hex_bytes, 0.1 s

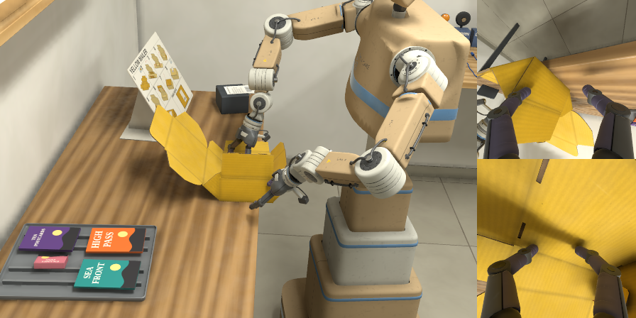R 18 1029 1777, -34 92 -18, 45 0 -89, 60, tips 0 -38 146, 0 39 146. L 101 991 1558, -48 71 51, -51 26 -82, 86, tips 0 51 146, 0 -51 147. Base. Camera 1048, 2 49 87, 100 -3 0

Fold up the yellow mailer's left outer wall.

8008008008008008006AC80080080080080080083286A7BC6F878D7D80768008008008007DE7FF800800800
